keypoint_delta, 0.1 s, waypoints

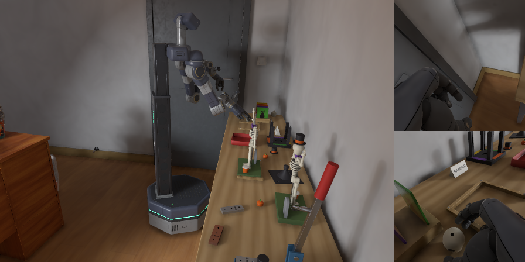R 392 617 1967, 67 72 18, 26 0 -96, 56, tips 15 12 124, 24 82 125, 6 82 125, -10 40 66, -21 39 59. L 204 471 2304, 5 98 -18, -79 -7 -61, 18, tips 14 -24 124, 15 -70 126, 6 -43 74, -10 -40 66, -21 -39 60. Base. Camera 648, 0 35 94, 100 -1 0

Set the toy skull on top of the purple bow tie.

R503502500500500496498500505t500500500i500500500m500500500r500500500l500500500 L500500499497499498504500504t500500500i499500500m500500500r500500500l500500500 B500500500
